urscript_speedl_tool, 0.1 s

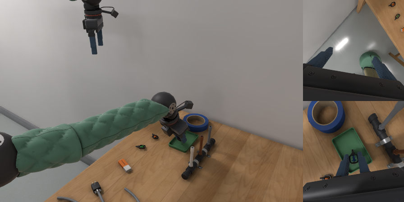R 106 606 780, 35 89 28, 63 0 -78, 23. L -235 312 1033, 0 100 0, -2 0 -100, 110. Camera 642, -1 49 87, 100 2 0

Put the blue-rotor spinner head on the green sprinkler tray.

speedl(in_tool([-0.003, 0.005, 0.022, 0.00, 0.00, 0.00]), a=5) # right
rq_move(254) # right
speedl(in_tool([0.000, 0.000, 0.000, 0.00, 0.00, 0.00]), a=5) # left
rq_move(0) # left
